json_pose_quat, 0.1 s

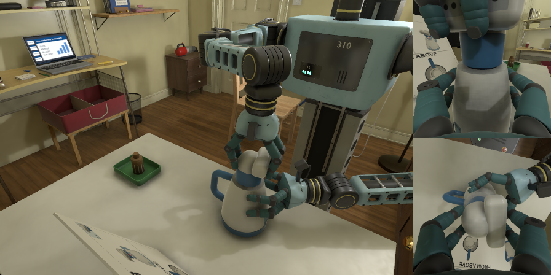R 497 29 186, 0 0 -100, -34 94 0, 59, tips 19 -36 130, 19 39 131, -19 41 131, -19 -34 131. L 495 27 102, 71 -71 0, -71 -71 -1, 69, tips 19 42 131, 19 -43 131, -19 -56 131, -19 56 131. Base. Camera 882 264 522, -61 -60 -52, -71 71 1
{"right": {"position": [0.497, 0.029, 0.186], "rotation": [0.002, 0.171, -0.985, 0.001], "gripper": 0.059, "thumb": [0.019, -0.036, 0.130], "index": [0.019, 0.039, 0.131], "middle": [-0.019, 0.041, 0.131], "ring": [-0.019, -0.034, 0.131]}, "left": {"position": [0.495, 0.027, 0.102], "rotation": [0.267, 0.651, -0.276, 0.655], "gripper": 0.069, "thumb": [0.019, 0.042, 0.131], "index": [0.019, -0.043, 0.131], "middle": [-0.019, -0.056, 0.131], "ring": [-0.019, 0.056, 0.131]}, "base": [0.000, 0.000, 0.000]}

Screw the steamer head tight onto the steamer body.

{"right": {"position": [0.498, 0.028, 0.185], "rotation": [0.005, 0.028, -1.000, 0.004], "gripper": 0.044, "thumb": [0.019, -0.018, 0.127], "index": [0.019, 0.009, 0.125], "middle": [-0.019, 0.010, 0.125], "ring": [-0.019, -0.005, 0.123]}, "left": {"position": [0.495, 0.027, 0.101], "rotation": [0.269, 0.653, -0.272, 0.653], "gripper": 0.054, "thumb": [0.019, 0.015, 0.127], "index": [0.018, -0.002, 0.122], "middle": [-0.020, -0.018, 0.130], "ring": [-0.020, 0.020, 0.130]}}
